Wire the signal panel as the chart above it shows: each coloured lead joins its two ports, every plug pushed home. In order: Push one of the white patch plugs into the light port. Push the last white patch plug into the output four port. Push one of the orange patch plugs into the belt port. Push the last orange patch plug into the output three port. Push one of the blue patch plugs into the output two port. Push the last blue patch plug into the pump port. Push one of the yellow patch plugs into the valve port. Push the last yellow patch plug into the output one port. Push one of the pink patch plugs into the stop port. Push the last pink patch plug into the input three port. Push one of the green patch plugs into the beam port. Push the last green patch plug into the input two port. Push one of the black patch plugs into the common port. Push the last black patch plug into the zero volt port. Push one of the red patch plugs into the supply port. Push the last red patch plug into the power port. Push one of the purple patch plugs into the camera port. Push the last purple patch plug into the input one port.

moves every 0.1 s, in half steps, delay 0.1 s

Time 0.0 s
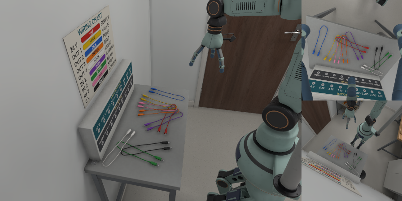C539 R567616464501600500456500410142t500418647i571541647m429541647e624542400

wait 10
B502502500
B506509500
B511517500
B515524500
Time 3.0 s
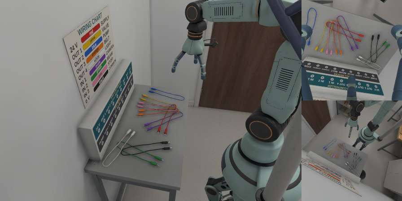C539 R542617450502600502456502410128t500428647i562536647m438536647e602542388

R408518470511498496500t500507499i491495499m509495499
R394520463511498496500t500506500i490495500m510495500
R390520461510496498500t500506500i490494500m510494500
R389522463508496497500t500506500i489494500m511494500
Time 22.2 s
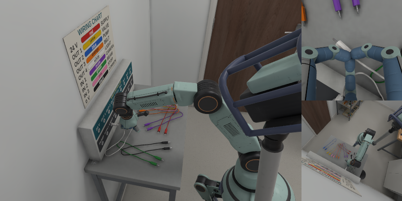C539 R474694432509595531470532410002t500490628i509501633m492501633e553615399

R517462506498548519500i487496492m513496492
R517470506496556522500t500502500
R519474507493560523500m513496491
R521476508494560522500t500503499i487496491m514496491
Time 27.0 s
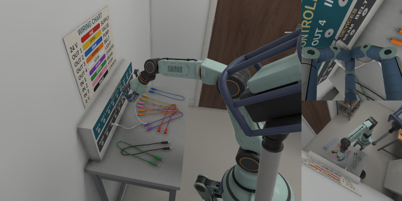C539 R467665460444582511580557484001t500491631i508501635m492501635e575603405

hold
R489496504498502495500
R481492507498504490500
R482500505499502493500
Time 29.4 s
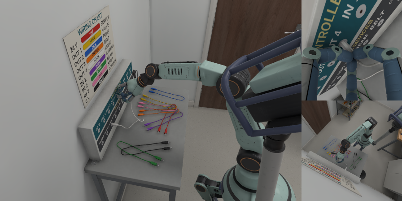C539 R460664461430570514569571486002t500493629i509505635m492505635e574603406

R507504499
R507504499
hold
R503500499
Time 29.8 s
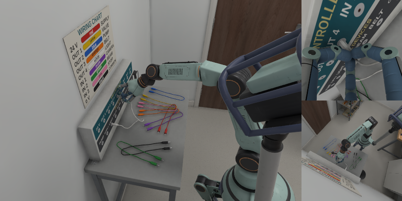C539 R460665461430570514568572486001t500491631i508502635m492501635e575603405

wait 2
Rt500501499i490498492m510498492
Rt500495501i500504496m500504496
Rt500491502i507508498m492508498
Rt500491502i508508498m491509498
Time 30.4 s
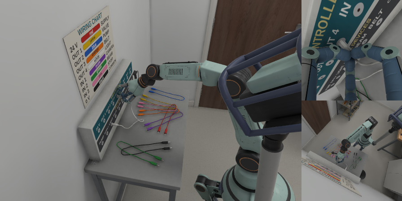C539 R461665461430570514568572486007t500486632i510504632m490504632e576603405

Ri508506500
Ri504502500m497503500
Ri501501501
Rm500500501
R503500499
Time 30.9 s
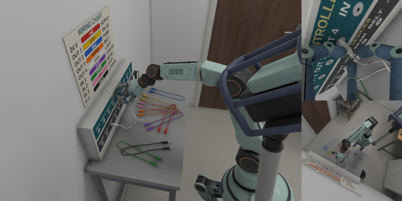C539 R461665461430570514568572486023t500481633i517510633m483510632e576603405

R507500499
R521494497502498501500
R537488493505494498500
R552486494513478495500
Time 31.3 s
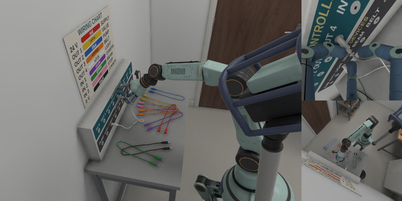C539 R465664460430570514569572488022t500481633i517510633m483510633e579601403

R559490497524462491500
R557496501531454490500
R549504503532450489500
R543512507532448489500
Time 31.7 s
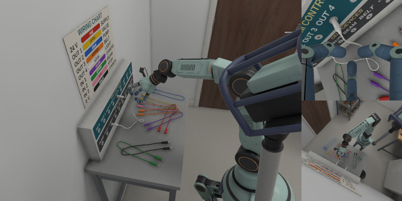C539 R478663459431572506571565527022t500481633i517510633m483510633e585598400

R537518511532448489500
R532522511535446488500
R527524513535446488500
R523528513532448489500
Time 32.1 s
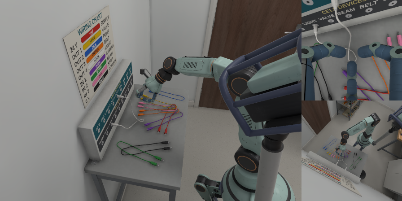C539 R485667462437577498556548568022t500481633i517510633m483510633e584599402

R520530514532450489500
R517530515532450489500
R516532514532448489500
R511534514534448489500
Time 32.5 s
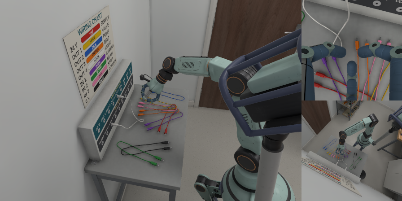C539 R490674465445583494527524593022t500481633i517510633m483510633e581601406

R509534513534448489500
R506534512534448489500
R504534511535448488500
R500534509532450489500
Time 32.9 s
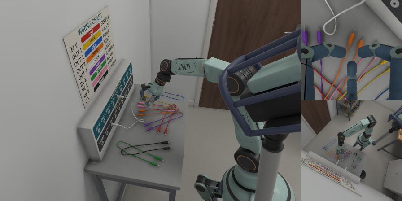C539 R491682467454589496488498599022t500481633i517510633m483510633e578603409

R498530508529452490500
R497528507526460492500
R494524504519472493500
R497514501511486496500
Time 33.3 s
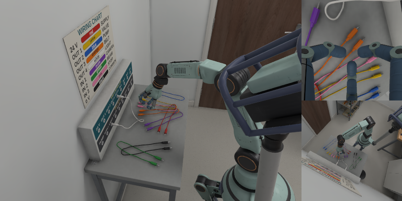C539 R491688469461592500458482589022t500481633i517510633m483510633e575605411

hold
R500500500500500500500
hold
R498506499
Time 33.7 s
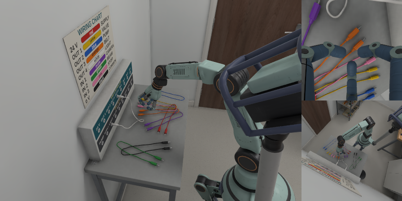C539 R491689469461592501456481588022t500481633i517510633m483510633e575605411

R489526495
R479550492500502500500
R477558493
R479552497
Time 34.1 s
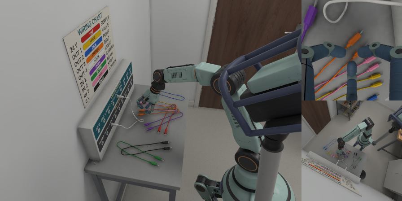C539 R487698468461592501457481588022t500481633i517510633m483510633e571607413

R485538499
R489526499
R496522500
R500522500t500505500i495497500m505497500
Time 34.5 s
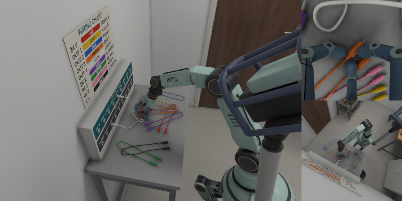C539 R485705468461592501457481588022t500481633i517510632m483510633e568609415

R500516500i496497500
R499516502t500505500
Rt500504500m505497500
R502516501t500504500m505497500
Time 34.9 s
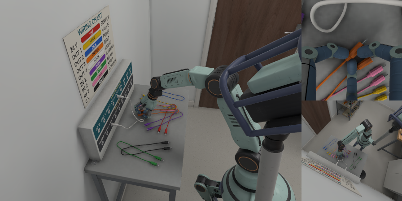C539 R484705468460592502458480588014t500487633i517509632m488507633e568609415

Rt500499500i496499501
Rt500500499i500501501m501499499
R500514500t500503498i496499499m504497497
R498510499t500506497i493497498m507495495
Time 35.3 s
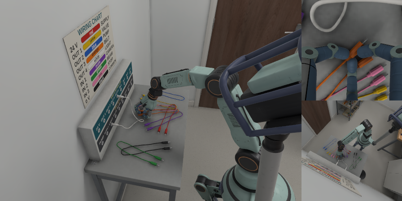C539 R485705468460592502457480588013t500487632i518509631m491506633e568610415

R498502499t500507496i490496496m508494493
R496496498
R496482500
R496466500t500504498i500500501m505495496
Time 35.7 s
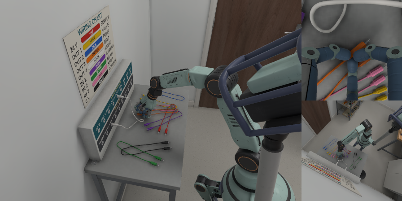C539 R484703468461592501457481588004t500489632i509505627m493506632e568609415

R498454499
R500452500i501500502
R500468500t500504498m506495496
R500490500
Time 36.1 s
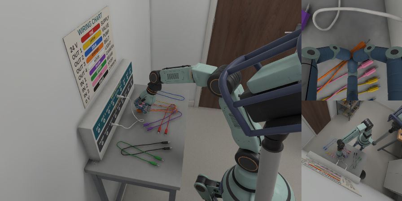C539 R484694468461592501457481588004t500490632i509505628m493506633e570608413

hold
hold
Rt500505497i499500500
R500498500
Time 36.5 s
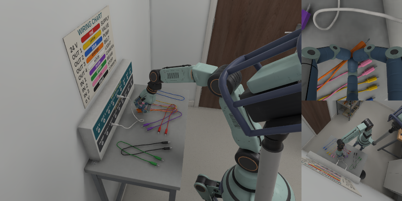C539 R484694468461592501457481588004t500490632i509505629m493506633e570608413

R505474503502502505500
R514438504503504512500
R525408508502506519500
R534392512502508523500
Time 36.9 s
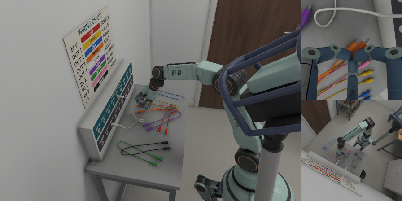C539 R486682469453588504462476589004t500490633i509506629m493506633e576603409

R540388514503508526500
R543386516504506524500
R543386516505506522500
R543386516504508524500t500505497i499499500m507494494
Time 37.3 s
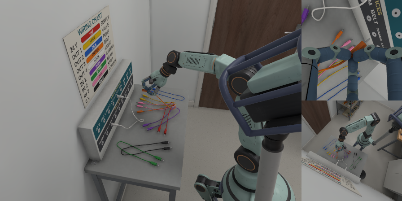C539 R495657473438578509472467590004t500490633i509506629m493506633e588597399

R543386516503508521500t500506496i498498499m508493493
R541386517503506521500t500507496i497498499m509493493
R539386516503506521500
R537388515504506520500
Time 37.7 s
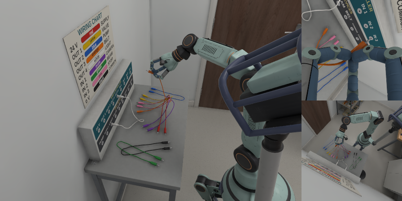C539 R504631476426566514483461591002t500491633i508504628m493507633e593595392

R534386512504506520500t500507495i498499499m509491492
R532384513503506521500
R528384511504506520500
R526384510502506519500
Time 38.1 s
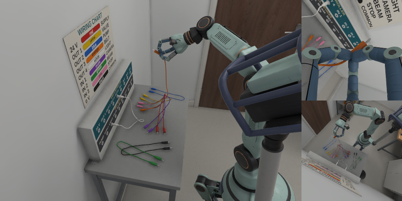C539 R511605479418554520493457590002t500491633i507504628m493507634e594595389

R521382508502506519500
R514384507502506519500
R509402504502504514500
R504428502
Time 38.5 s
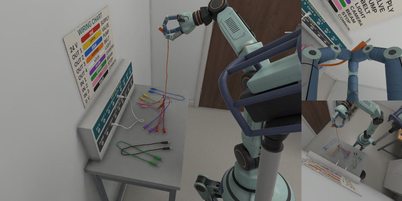C539 R515580480413544524502455589002t500491633i507504628m493507634e592596393

R499456502
R499484502501500503500
hold
R500500500
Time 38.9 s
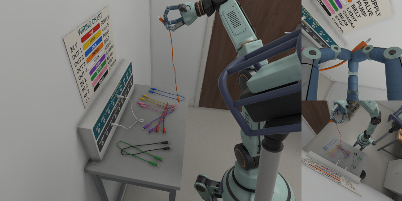C539 R515575481413543524503455589002t500491633i507504628m493507634e592596397

hold
hold
hold
hold
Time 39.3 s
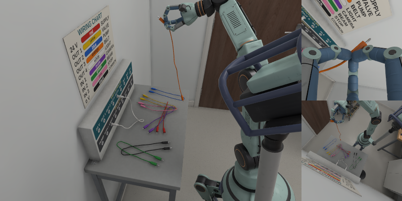C539 R515575481413542524503455589002t500491633i507504628m493507634e592596397

hold
hold
hold
hold
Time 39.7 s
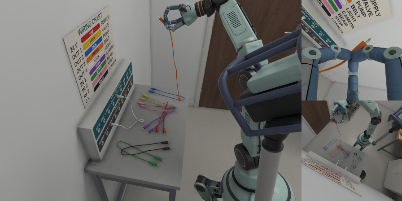C539 R515575481413542524503455589002t500491633i507504628m493507634e592596397

hold
hold
hold
hold
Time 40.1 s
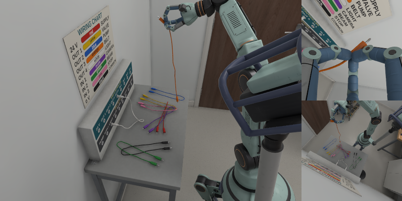C539 R515575481413542524503455589002t500491633i507504628m493507634e592596397

hold
hold
hold
hold
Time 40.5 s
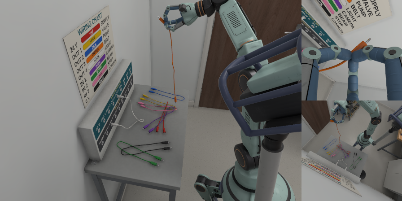C539 R515575481413542524503455589002t500491633i507504628m493507634e592596397

hold
hold
hold
hold
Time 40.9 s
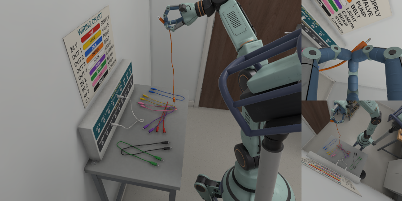C539 R515575481413542524503455589002t500491633i507504628m493507634e592596397

hold
hold
hold
hold
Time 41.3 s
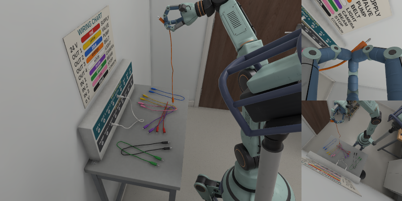C539 R515575481413542524503455589002t500491633i507504628m493507634e592596397

hold
hold
hold
hold
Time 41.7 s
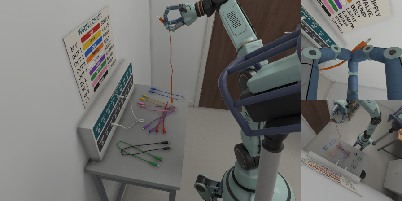C539 R515575481413542524503455589002t500491633i507504628m493507634e592596397

hold
hold
hold
hold
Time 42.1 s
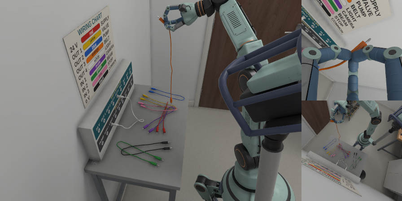C539 R515575481413542524503455589002t500491633i507504628m493507634e592596397

hold
hold
hold
hold
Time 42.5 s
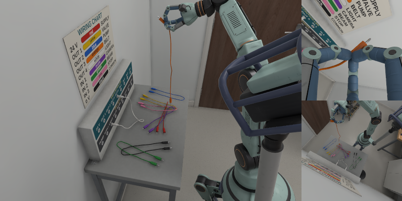C539 R515575481413542524503455589002t500491633i507504628m493507634e592596397

hold
hold
hold
hold
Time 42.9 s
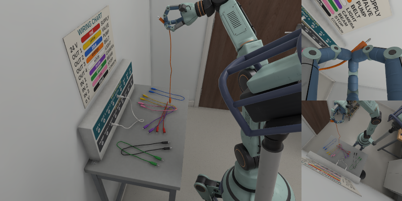C539 R515575481413542524503455589002t500491633i507504628m493507634e592596397

hold
hold
hold
hold
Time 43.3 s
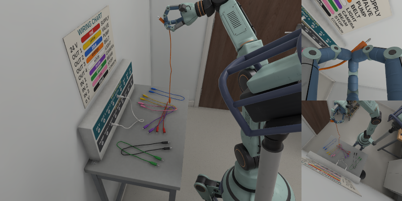C539 R515575481413542524503455589002t500491633i507504628m493507634e592596397

hold
hold
hold
hold
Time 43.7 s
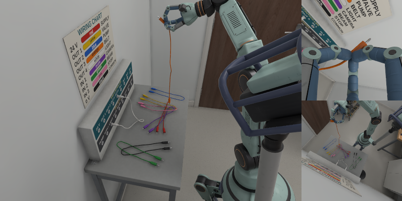C539 R515575481413542524503455589002t500491633i507504628m493507634e592596397

R486500478497504496500
R471502453494508493500
R460502435494510490500
R458502429493512488500
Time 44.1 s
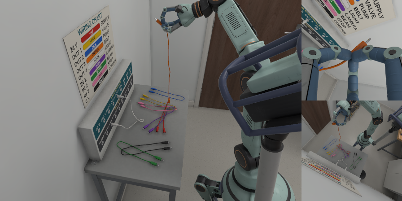C539 R509575472416547527505458591002t500491633i508504628m493507634e593595391

R458504429491512487500
R456506428491512487500
R458508429492512485500
R460512430490514484500
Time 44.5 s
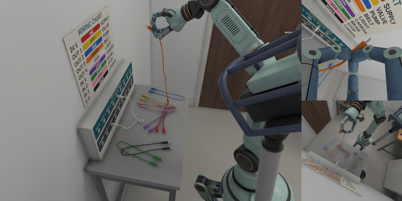C539 R500577457424557531510463592002t500491633i508504628m494507634e596595389

R459516432488516483500
R459520432488516483500t500506496i498499500m508492493
R463530434486518482500t500507496m509491492
R474540434485520480500
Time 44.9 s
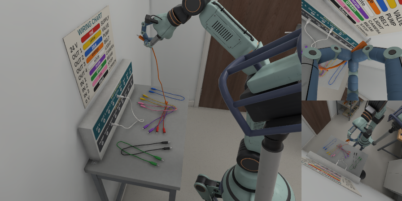C539 R492582442437569535518469593002t500491633i508504628m494507634e592596394

R489552444484522477500i497499499
R506560454482522476500t500508495m510491491
R524566467484520477500
R540568477486520478500
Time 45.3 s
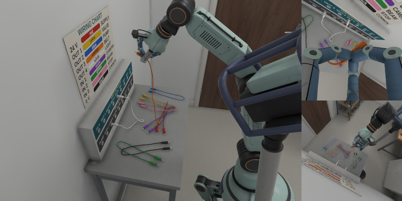C539 R493595431456582536529475593001t500492633i507504629m494507634e588597395

R557566483487518481500
R563568488488514483500
R563578497490506489500
R555588506491496496500
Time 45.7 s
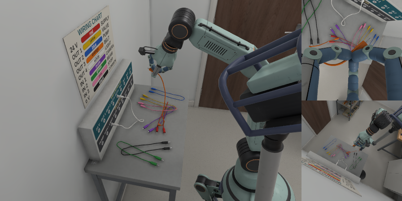C539 R506611429469589533535479591001t500492633i507504629m494507634e602594393

R537600524492484503500
R517608543494476508500
R501610558495474511500
R492606565497474512500
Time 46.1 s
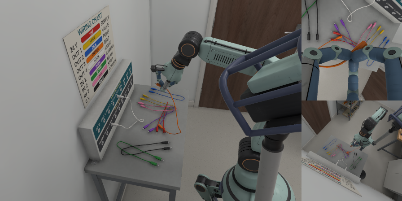C539 R511635437461589522522485596001t500492633i507504629m494507634e612593384

R483606569497474512500
R475602572498474510500
R465600574498474510500
R457596573498476510500
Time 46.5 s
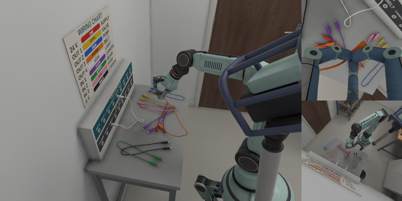C539 R506657451451587511504490599001t500492633i507504629m494507634e601594386

R446594572497476512500
R436588569497476512500
R425580564498476510500
R415574559498478510500
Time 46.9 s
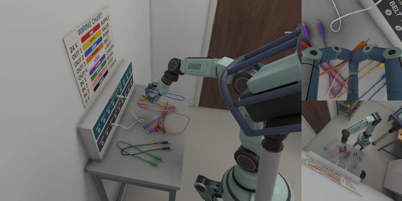C539 R493677466444583498486493599001t500492633i507504629m494507634e583600404

R404560550498480510500
R402546538498484508500
R420532524499490506500
R445518514
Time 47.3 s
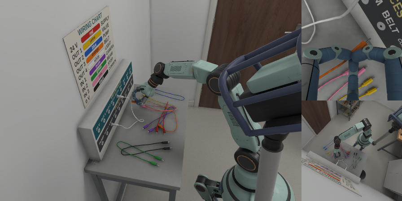C539 R473687474441580490476494597001t500492633i507504629m494507634e568612420

R471504504501498503500
R489500499t500507495i498499499m509491492
Rt500506496i499500500m508492493
hold
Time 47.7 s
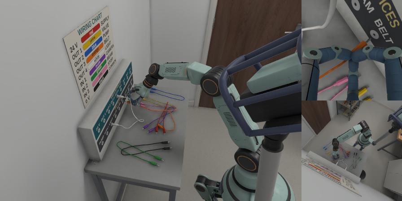C539 R470688475440580490475494597001t500492633i508504629m494507634e565614421

hold
R496496500498502495500
R489492499497504488500
R486492498496506480500
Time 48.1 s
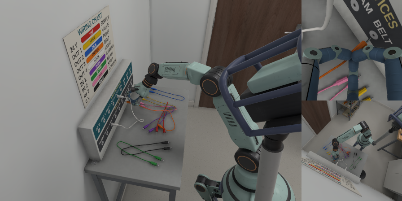C539 R469687475444582490476496597001t500492633i508504629m494507634e564615422

R486492498497508479500
R488496501498506486500
R494504504
R498508504
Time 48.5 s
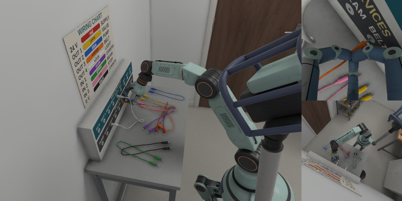C539 R467687475452587490480500598001t500492633i508504629m494507634e560618423

R498508504
R495504502
R493500501
R493496501
